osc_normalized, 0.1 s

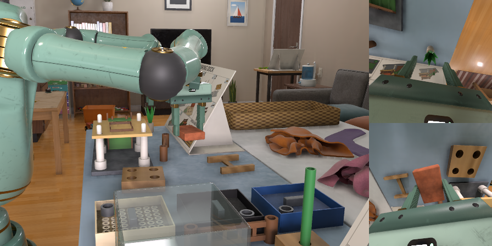R 507 -254 130, 0 0 -100, -99 15 0, 55. L 642 253 125, 0 1 -100, 34 94 0, 66. Base. Camera -1 -1081 360, 50 84 -21, 86 -51 0

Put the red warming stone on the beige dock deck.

[-0.050, 0.078, 0.099, 0.001, -0.001, -0.009, 0.17, 0.000, 0.000, 0.000, 0.000, 0.000, 0.000, -0.19, 0.000, 0.000, 0.000]
